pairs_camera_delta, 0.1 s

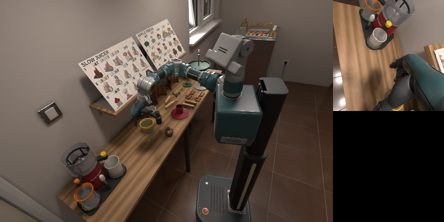R -121 54 925, 33 65 68, -91 41 5, 70, tips 15 -12 123, 16 102 125, 6 44 75, -10 40 66, -22 39 60. Base. Camera 1661, -12 -77 -63

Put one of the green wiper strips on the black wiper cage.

position x=+0 y=+0 z=+0 grip=+1 thumb thumb_x=+0 thumb_y=+0 thumb_z=+0 index index_x=+0 index_y=+4 index_z=-1 middle middle_x=+0 middle_y=+0 middle_z=+0 ring ring_x=+0 ring_y=+1 ring_z=+0 little little_x=+0 little_y=+0 little_z=+0 | base forward=-15 left=-41 turn_left=+0.5
